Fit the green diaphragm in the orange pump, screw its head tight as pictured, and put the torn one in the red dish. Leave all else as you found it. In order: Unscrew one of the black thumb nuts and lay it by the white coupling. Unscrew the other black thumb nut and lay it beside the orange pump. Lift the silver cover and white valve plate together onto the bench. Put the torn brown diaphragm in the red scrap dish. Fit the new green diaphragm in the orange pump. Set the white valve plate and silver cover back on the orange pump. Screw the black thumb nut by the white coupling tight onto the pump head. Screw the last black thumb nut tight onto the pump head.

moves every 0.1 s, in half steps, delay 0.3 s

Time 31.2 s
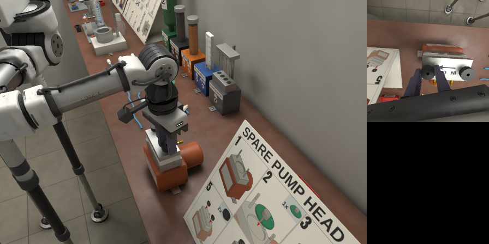C541 R483632376500600500420500560028e398582348

R501494498501380498500e498510499
R501494498501382498500
R501494498501382498500e500504500
R501494498501382498500
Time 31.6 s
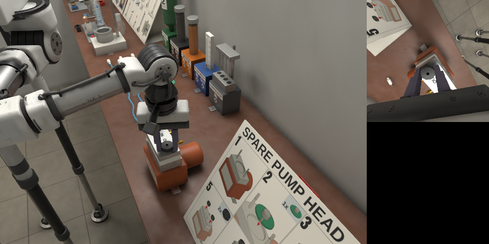C541 R483632376500600500403500475028e398586348

R501494498501390498500e498508499
R501500498501404498500
R501502498500420500500e498504499
R500502500498436499500
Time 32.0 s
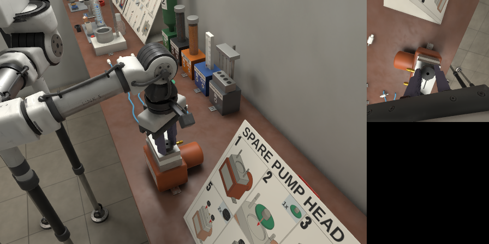C541 R483631376500600500456500410028e399588348

R500502500498454499500
R501502498500470500500
R500500500500486500500
R500500500500496500500
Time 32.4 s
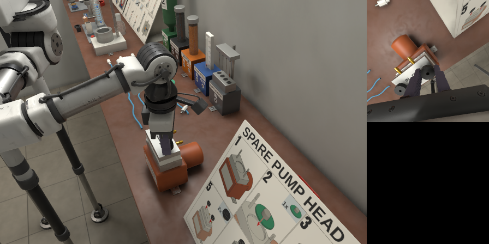C541 R483631376500600500504500400028e399589347

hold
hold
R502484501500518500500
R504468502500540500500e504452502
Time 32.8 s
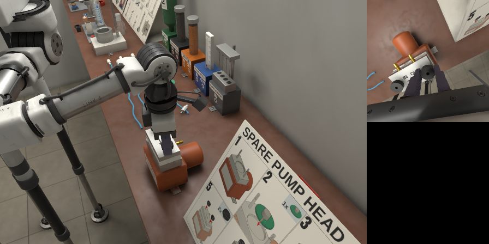C541 R483631376500600500510500401028e399589348

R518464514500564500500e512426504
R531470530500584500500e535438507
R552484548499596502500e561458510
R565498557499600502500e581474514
